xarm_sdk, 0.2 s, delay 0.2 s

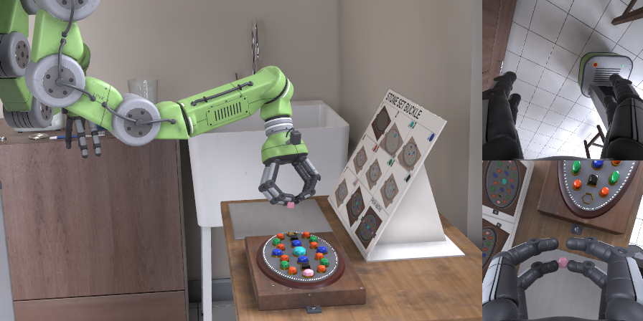R 477 -348 74, -6 -42 -91, -99 14 0, 8, tips 18 -12 131, 18 12 130, -18 14 131, -18 -14 132. L 277 427 87, 0 0 -100, 0 -100 0, 126, tips 18 74 147, 18 -74 147, -18 -74 147, -18 74 147. Base. Camera -367 -1688 541, 46 86 -23, 87 -48 -4
right.set_servo_cartesian([477.4, -348.3, 74.1, 180.0, -24.8, -98.2])
right.set_gripper_position(55)
right.move_thumb(18.4, -12.1, 130.6)
right.move_index(18.4, 12.0, 130.4)
right.move_middle(-18.4, 13.5, 131.5)
right.move_ring(-18.4, -13.8, 131.7)
left.set_servo_cartesian([277.2, 426.5, 86.6, 180.0, 0.1, 0.0])
left.set_gripper_position(850)
left.move_thumb(18.4, 74.0, 146.6)
left.move_index(18.4, -74.1, 146.5)
left.move_middle(-18.4, -74.1, 146.5)
left.move_ring(-18.4, 74.1, 146.5)
base.move(0.0, 0.0, 0.0)

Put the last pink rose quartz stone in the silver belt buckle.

right.set_servo_cartesian([426.9, -424.6, 73.4, 180.0, -25.0, -109.8])
right.set_gripper_position(56)
right.move_thumb(18.4, -12.4, 130.7)
right.move_index(18.4, 12.1, 130.8)
right.move_middle(-18.4, 7.6, 127.5)
right.move_ring(-18.4, -7.7, 127.7)
left.set_servo_cartesian([277.3, 426.4, 86.6, 180.0, 0.1, 0.0])
base.move(0.0, 0.1, 0.0)
